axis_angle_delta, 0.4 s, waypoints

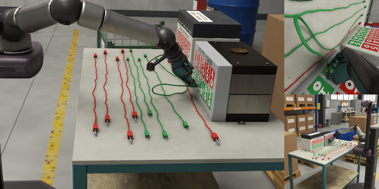R 737 -137 58, 71 -21 -67, -5 94 -34, 13, tips 15 27 124, 15 67 125, 7 44 70, -10 41 62, -22 39 56. Base. Camera 357 -1601 574, 12 93 -36, 99 -11 5

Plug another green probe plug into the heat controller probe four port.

position: -8.1 3.3 8.1; rotation: 0.60 0.43 -0.68 14.4; gripper: 1.2; thumb: 0.0 0.0 0.0; index: 0.0 -0.1 0.0; middle: 0.0 0.0 0.4; ring: 0.0 0.0 0.4; little: 0.1 -0.1 0.3
base: 0.0 0.0 0.0
